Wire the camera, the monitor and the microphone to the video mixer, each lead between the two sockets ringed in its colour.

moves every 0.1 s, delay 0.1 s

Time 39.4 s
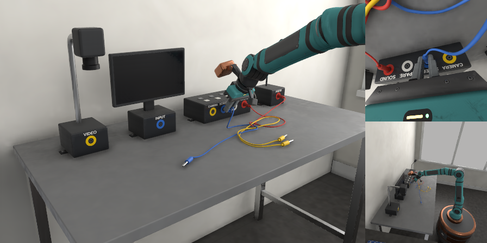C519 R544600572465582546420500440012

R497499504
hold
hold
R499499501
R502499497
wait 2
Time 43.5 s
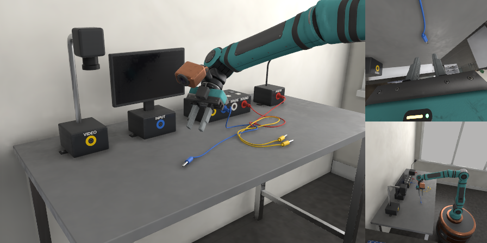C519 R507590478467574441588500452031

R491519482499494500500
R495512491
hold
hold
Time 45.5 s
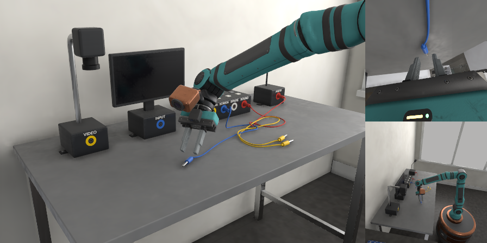C519 R504605473471573438590500457031

R501516499
hold
hold
hold
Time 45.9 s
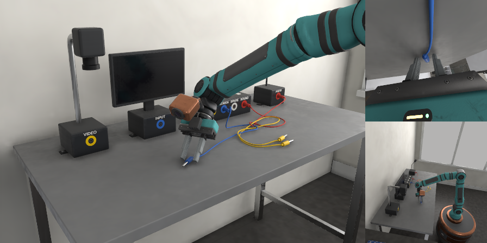C519 R504609473471573438590500457031

R501499500500500500469
hold
hold
hold
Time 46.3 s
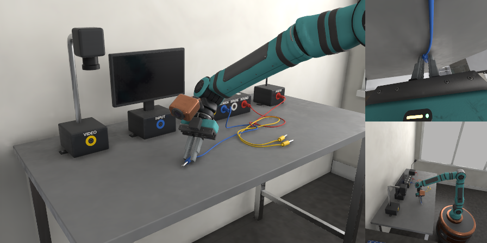C519 R504609473471573438590500457012

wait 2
R500493499500502500500
R500486500500505500500
R499478500500511500500
R498474501500517501500
R496470503500524501500
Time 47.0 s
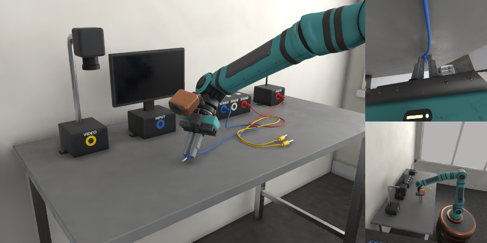C519 R503604473465573441585499448012

R496468505500530501500
R495467508501535500500
R494469511501537500500
R492473515501539500500
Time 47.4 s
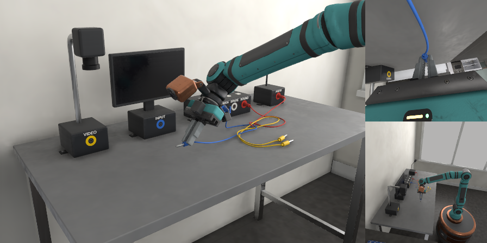C519 R502594476446573458561499421010

R490480521500539501500
R489489525501540501500
R489499528501540501500
R490507528501540500500
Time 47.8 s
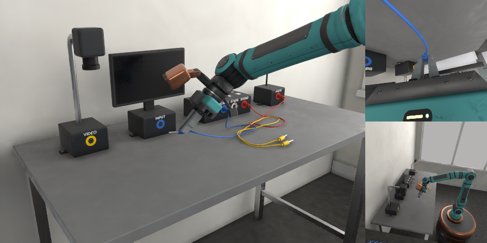C519 R498589483433573486520499402012

R491511529501540500500
R491514528501539500500
R493515528501539500500
R493514525501535500500
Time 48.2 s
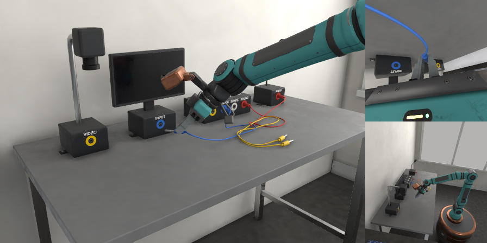C519 R495594493434574516475499403012

R494512523501531500500
R495510521501528500500
R495509520501525500500
R495508521501524500500
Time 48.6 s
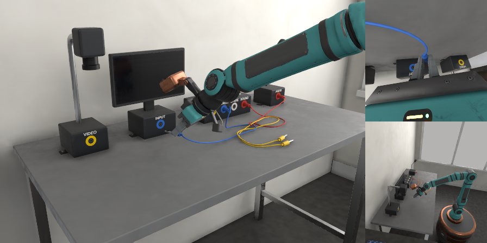C519 R493598500444574537444499417012

R494507521501522500500
R494505523501522500500
R494502523501520500500
R494500521501515500500
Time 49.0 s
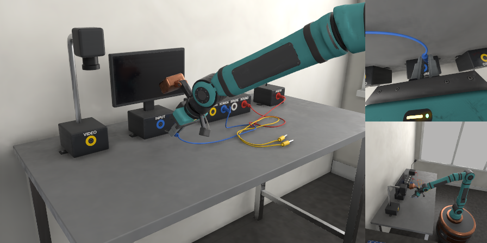C519 R491601508455574550425500433012

R495498518501509501500
hold
hold
R501498501
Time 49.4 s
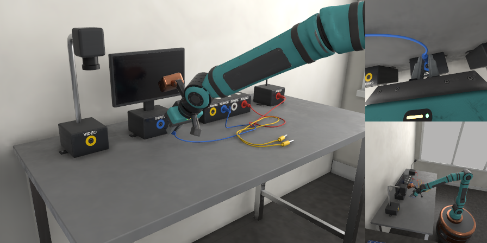C519 R489601512459573554420500440012

hold
hold
R499498507499500499500
R497497514
R494497518
